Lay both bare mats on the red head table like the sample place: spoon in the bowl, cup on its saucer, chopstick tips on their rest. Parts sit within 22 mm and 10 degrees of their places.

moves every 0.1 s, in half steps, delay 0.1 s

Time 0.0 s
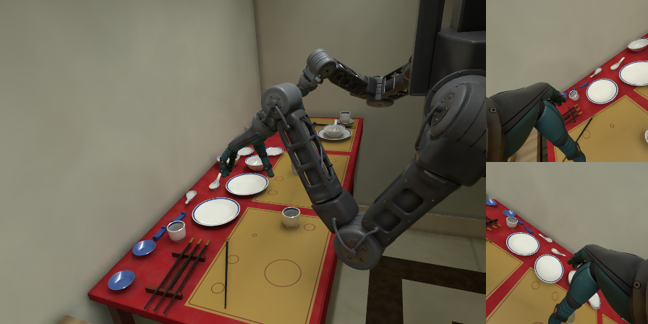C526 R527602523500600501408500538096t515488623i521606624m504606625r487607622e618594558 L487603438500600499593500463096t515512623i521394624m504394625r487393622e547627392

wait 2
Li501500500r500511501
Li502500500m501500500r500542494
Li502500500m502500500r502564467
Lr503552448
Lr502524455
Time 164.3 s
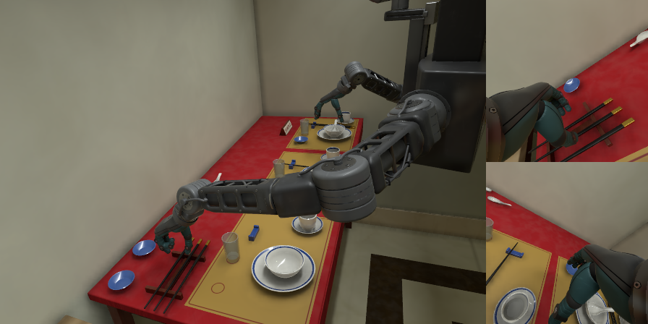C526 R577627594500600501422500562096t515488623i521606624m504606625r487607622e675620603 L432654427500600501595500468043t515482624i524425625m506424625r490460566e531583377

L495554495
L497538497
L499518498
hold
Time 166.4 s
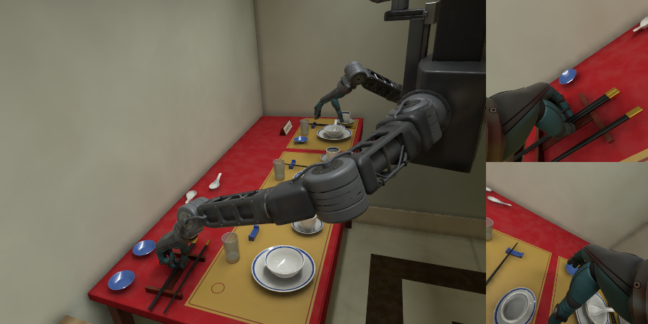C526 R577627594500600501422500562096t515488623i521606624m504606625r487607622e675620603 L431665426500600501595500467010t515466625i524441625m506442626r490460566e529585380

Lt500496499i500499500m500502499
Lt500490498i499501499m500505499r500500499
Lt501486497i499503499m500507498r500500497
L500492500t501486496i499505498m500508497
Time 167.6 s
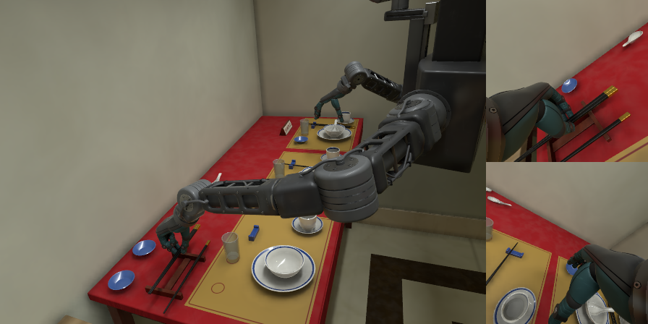C526 R577627594500600501422500562096t515488623i521606624m504606625r487607622e675620603 L435651428499600500591500459007t516464625i523442625m507443626r490459559e534582375

L570464519498542501500r500499498e537490469
L571468521500542500500r500499499e535494471
L570472519499540498500r500499499e534496474
L572478519499540498500t500487496e531494479
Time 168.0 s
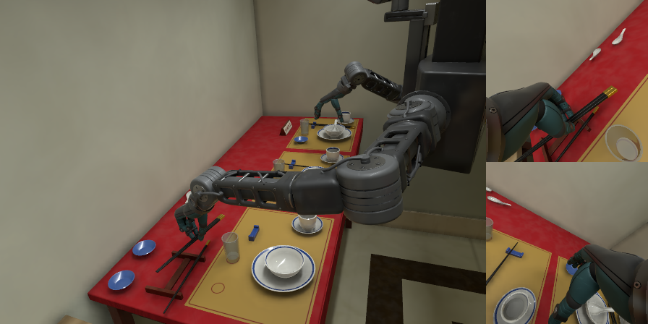C526 R577627594500600501422500562096t515488623i521606624m504606625r487607622e674620603 L449644431498600499577501436007t516465625i523442625m506443625r490458556e541579369

L571486521500542500500e530496481
L572494519500542500500e527496484
L570496519498542501500e525500485
L570498519498540501500
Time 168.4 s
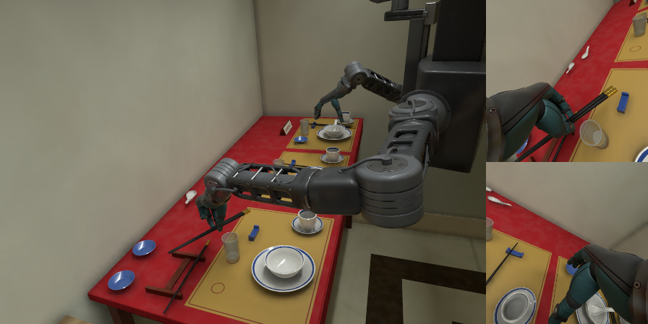C526 R577627594500600501422500562096t515488623i521606624m504606625r487607622e675620603 L463641435498600499556500417007t516465625i523442625m506443625r490457556e548578365

L571500521500540500500
L572504519500542500500i499505498
L570508519500542500500
L570516519500540500500
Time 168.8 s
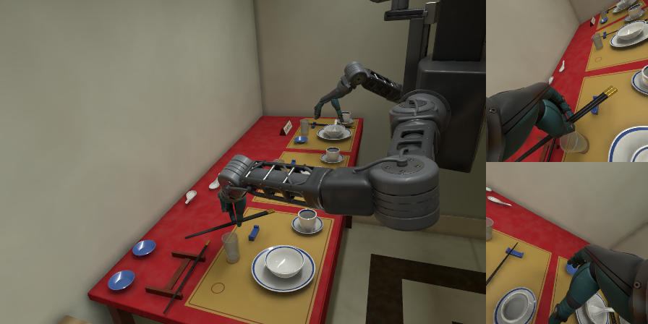C526 R577627594500600501422500562096t515488623i521606624m504606625r487607622e675620603 L477641439497600498530499405007t516465625i523442625m506443625r490457556e552578362

L570524519500540500500i500505499
L570532519500540500500
L570540519500542500500t500488496
L570546518500540500500i499505498
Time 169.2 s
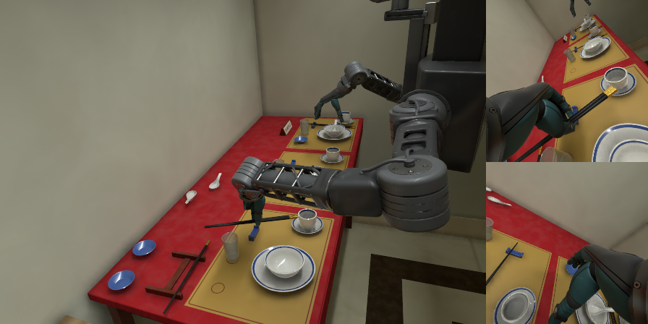C526 R577627594500600501422500562096t515488623i521606624m504606625r487607622e675620603 L491645443495600499502499400007t516465625i524442625m506443625r490457556e555578361

L568550518500540500500
L563548517500536500500
L554542516500532500500
L538528510500522500500
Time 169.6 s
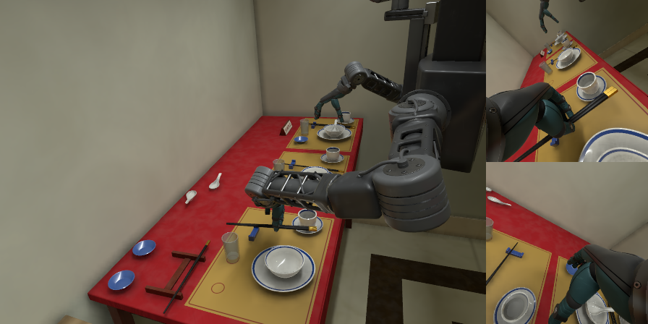C526 R577627594500600501422500562096t515488623i521606624m504606625r487607622e675620603 L505655447495600500475499403007t516465625i524442625m506443625r490457556e553578361

L523518506500514500500
L511508503
hold
hold
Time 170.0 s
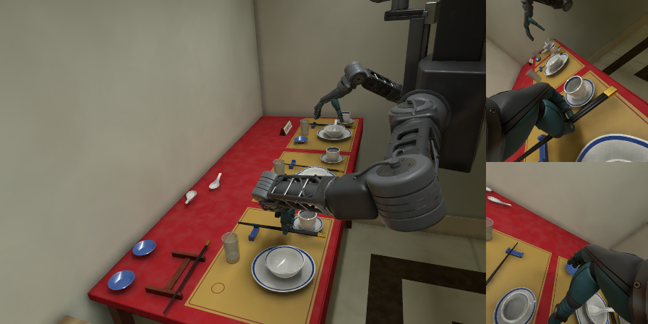C526 R577627594500600501422500562096t515488623i521606624m504606625r487607622e675620603 L511659449495600501464499407007t516465625i524442625m506443625r490457556e552578362

hold
L498512499500504500500
L496524499500508500500t499488496m500508496
L496536501500508500500
L496536501500506500500
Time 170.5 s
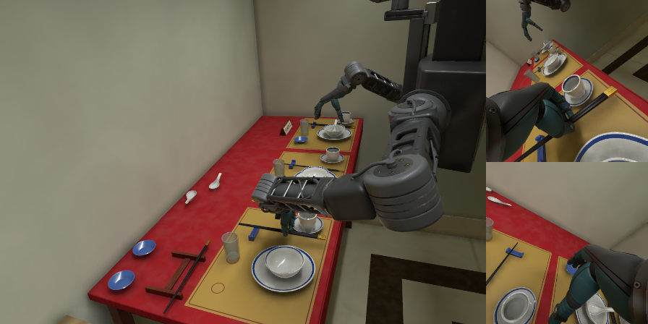C526 R577627594500600501422500562096t515488623i521606624m504606625r487607622e675620603 L511662448495600501462499407007t516465625i524442625m506443625r490457556e551579363

L498530501i499504499m499508496
L498518501t500487496
hold
L500502500
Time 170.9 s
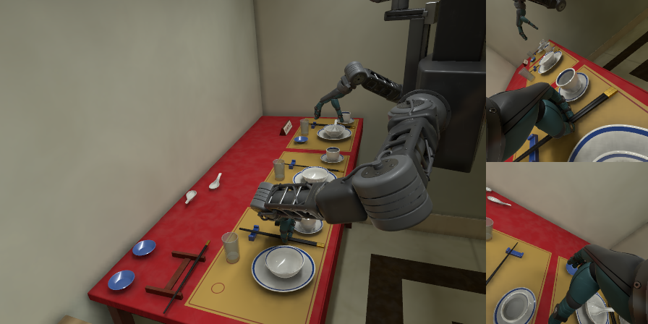C526 R577627594500600501422500562096t515488623i521606624m504606625r487607622e675620603 L510667449495600501460499409008t516465625i523442625m507444625r490457556e547579365

hold
hold
Lt500494498i500502499m500504498
Lt499500500i500501500m500501500
Lt500502500i500498500m500498500
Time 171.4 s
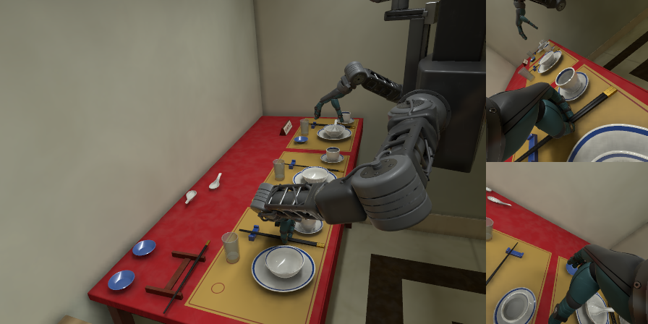C526 R577627594500600501422500562096t515488623i521606624m504606625r487607622e675620603 L510668449495600501460499409008t516465625i523442625m507444625r490457556e547579365

Lt500504500i500495500m500496500
Lt500505500i500493500m500492500r500501502
Lt500504499i500496500r500502506
Lm500496500r500502508
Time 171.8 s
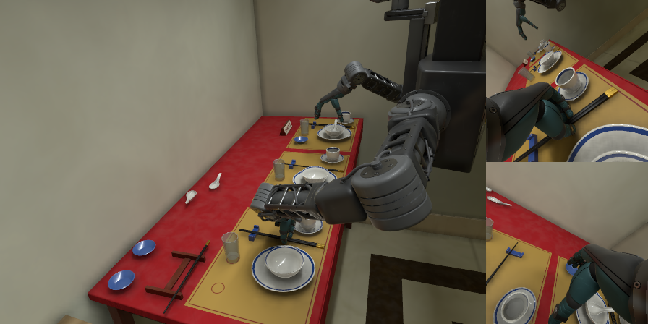C526 R577627594500600501422500562096t515488623i521606624m504606625r487607622e675620603 L510668449495600501460499409016t515469625i524437625m507439625r490457556e547579365

Lr500502506
L500490500t500499500r500501504
L500476500t500499500r500500503e510504491
L498456499500498500500
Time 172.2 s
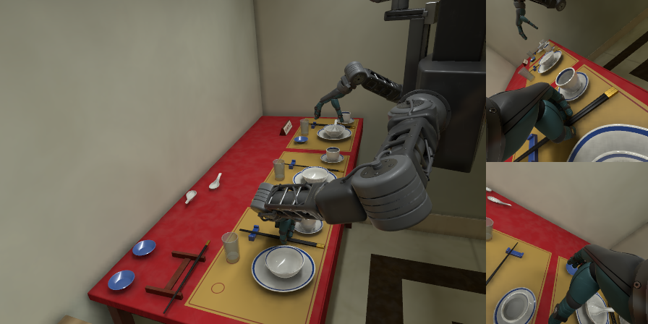C526 R577627594500600501422500562096t515488623i521606624m504606625r487607622e675620603 L510667449495600501460499409021t515471624i524436625m507435625r490460564e548579365

L493440496500494500500
L476434488500482500500
L455438482499468498500
L434444471499454498500
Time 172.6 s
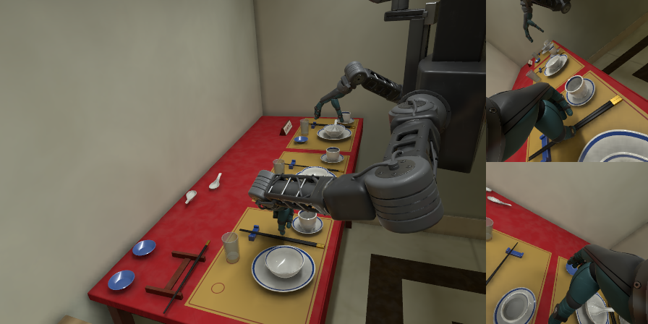C526 R577627594500600501422500562096t515488623i521606624m504606625r487607622e675620603 L508657448495600501464499407020t515471624i524436625m507435625r490460566e552579362

L422448466499446498500
L414454462499442498500
L412462461499438498500
L412474461502438499500
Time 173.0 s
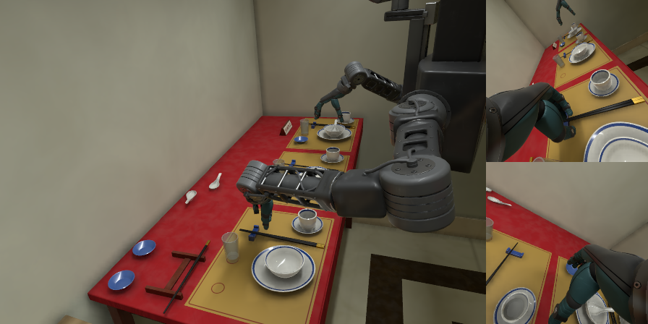C526 R577627594500600501422500562096t515488623i521606624m504606625r487607622e675620603 L494646441496600499498499400020t515471624i524436625m507435625r490460566e556578360

L412486461502438499500e496502501
L412496461500438500500
L410500461500436500500
L410508461500436500500
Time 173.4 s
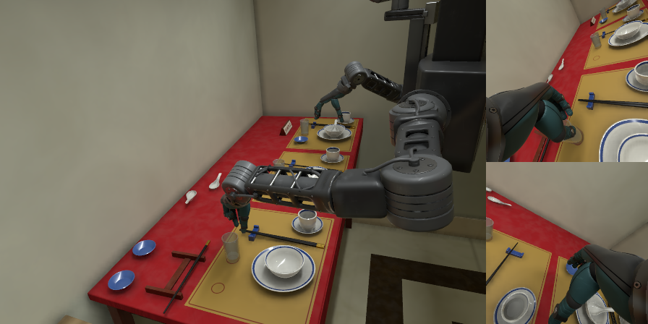C526 R577627594500600501422500562096t515488623i521606624m504606625r487607622e675619603 L476642433498600499540500409020t515471624i524436625m507435625r490460566e555577361

L412514461502438499500
L414522460502438499500
L414528460502438499500
L419532465500444500500
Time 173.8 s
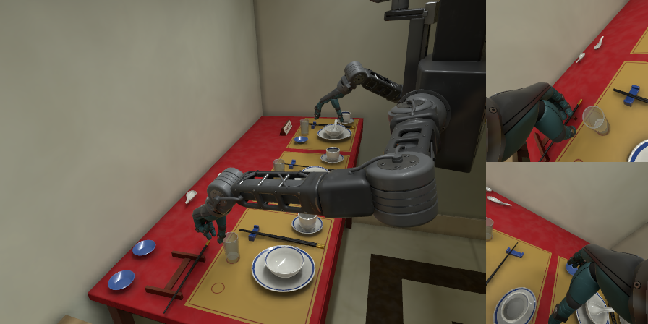C526 R577627594500600501422500562096t515488623i521606624m504606625r487607622e675620603 L458645425500600499575500434020t515471624i524436625m507435625r490460566e550577363

L432530472500452500500
L450524479500464500500
L468516484500476500500
L483510492500488500500
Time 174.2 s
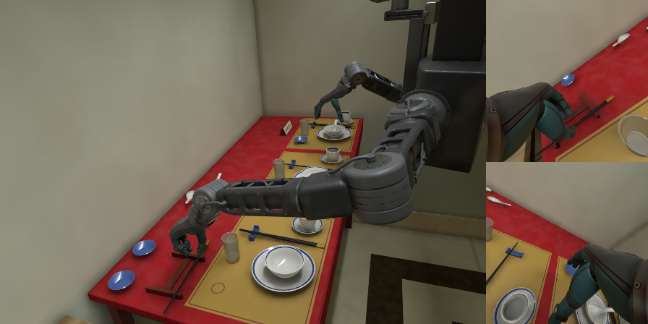C526 R577627594500600501422500562096t515488623i521606624m504606625r487607622e675620603 L444650419500600500593500462020t515471624i524436625m507435625r490460566e542578368

hold
L500502500
hold
hold
L493514496500498500500
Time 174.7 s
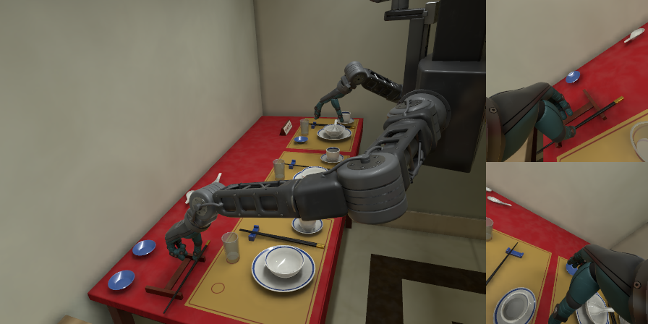C526 R577627594500600501422500562096t515488623i521606624m504606625r487607622e675620603 L442651418500600501595500467020t515471624i524436625m507435625r490460566e541579369

L486530494t500496499i500502499m499503499r500500499
L483552492t500498500i500502500m500503500r500501500
L486560496t500497500i500501500m500502500r500500499
L493554496t500494499i500503500m500503499r500500498
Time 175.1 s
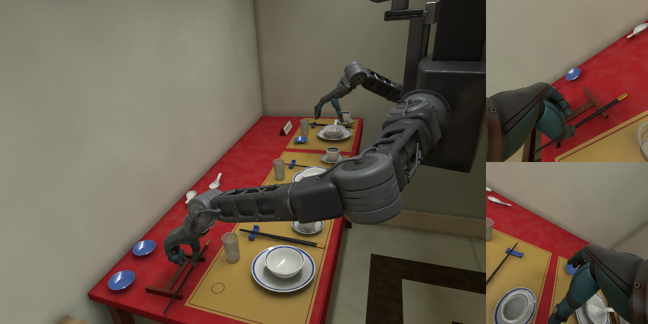C526 R577627594500600501422500562096t515488623i521606624m504606625r487607622e675620603 L441655417500600501595500468018t515469624i523437625m506437625r490460566e539580370

L498536499t499500500i500500501m500501500r500500501
L499516498t500497499i500502499m500503499r501500500
L500506500t500503501i500499500m500499501r500500502
hold
